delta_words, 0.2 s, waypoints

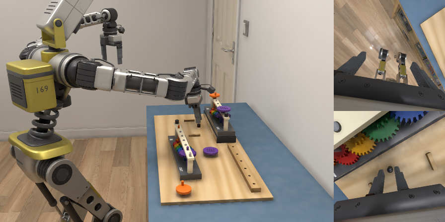R 136 559 1489, 17 98 -4, -23 0 -97, 26. L -267 320 1670, 0 100 0, 70 0 -71, 110. Base. Camera 610, 0 33 94, 100 1 0

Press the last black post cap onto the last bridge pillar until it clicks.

R right 1 down 18 near 1 tipaway 0 L right 0 B500500500
